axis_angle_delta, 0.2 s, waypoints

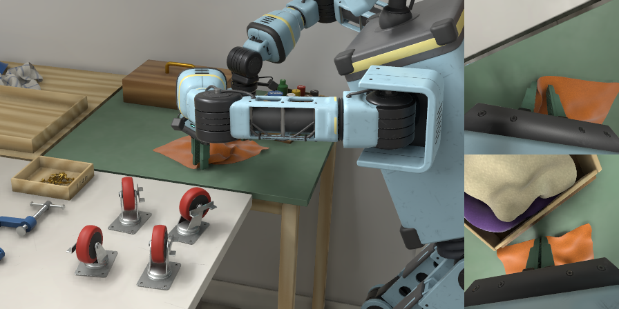R 504 -141 873, 0 1 -100, -86 51 0, 2. L 545 50 874, 2 0 -100, 87 -49 1, 20. Base. Camera -161 1634 1748, 33 -84 -44, -93 -37 1

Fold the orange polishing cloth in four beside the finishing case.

right position: 0.0 0.0 -0.2; rotation: -0.34 0.94 -0.08 0.2; gripper: 0.0
left position: 0.0 0.1 -0.3; rotation: -0.08 0.70 0.71 0.7; gripper: 1.6
base: 0.0 0.0 0.0
